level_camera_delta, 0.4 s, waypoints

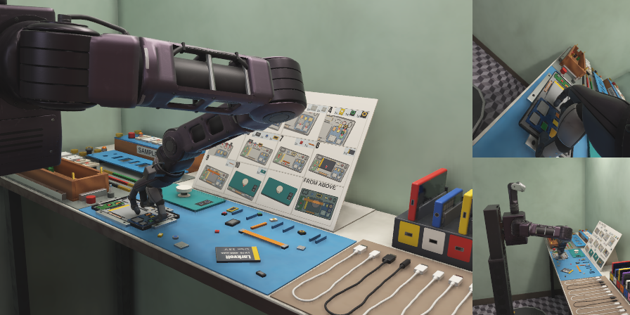R -178 379 977, 0 100 0, -75 0 66, 33, tips 13 8 92, 13 71 93, 6 37 54, -9 35 49, -18 35 44. Base. Camera 387, 1 24 97, 100 -3 0

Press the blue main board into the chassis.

R500498500500500500501t500498501i500500500m500499508r500499505l501498504 B500500500
